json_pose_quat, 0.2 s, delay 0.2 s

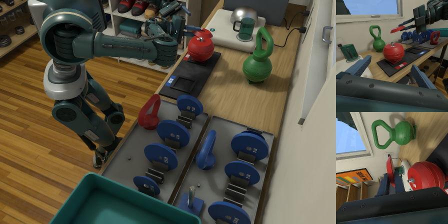R 556 11 1050, 98 1 -21, -20 -12 -97, 14. L 534 269 974, 34 -94 -9, -89 -29 -35, 110. Base. Camera 214 -1071 1712, 13 68 -72, 98 -19 0
{"right": {"position": [0.556, 0.011, 1.050], "rotation": [0.420, -0.585, 0.511, -0.468], "gripper": 0.014}, "left": {"position": [0.534, 0.269, 0.974], "rotation": [0.282, 0.520, -0.526, 0.611], "gripper": 0.110}, "base": [0.000, 0.000, 0.000]}

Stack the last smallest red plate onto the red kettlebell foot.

{"right": {"position": [0.575, 0.068, 1.008], "rotation": [0.491, -0.511, 0.505, -0.493], "gripper": 0.000}, "left": {"position": [0.533, 0.269, 0.973]}}
